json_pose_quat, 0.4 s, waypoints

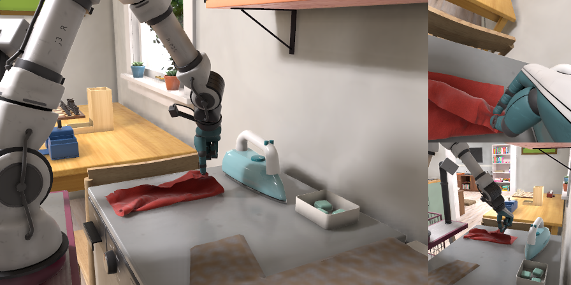R 710 113 925, -5 -14 -99, 39 91 -14, 0, tips 16 37 123, 17 53 124, 7 45 63, -10 43 55. Camera 358 -849 1288, 35 89 -27, 93 -37 1
{"arm": {"position": [0.710, 0.113, 0.925], "rotation": [0.011, -0.198, -0.978, 0.072], "gripper": 0.000, "thumb": [0.016, 0.037, 0.123], "index": [0.017, 0.053, 0.124], "middle": [0.007, 0.045, 0.063], "ring": [-0.010, 0.043, 0.055]}}

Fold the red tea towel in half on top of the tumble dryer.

{"arm": {"position": [0.725, 0.143, 0.930], "rotation": [0.010, -0.088, -0.988, 0.125], "thumb": [0.016, 0.042, 0.122], "index": [0.018, 0.047, 0.122], "ring": [-0.010, 0.043, 0.056]}}
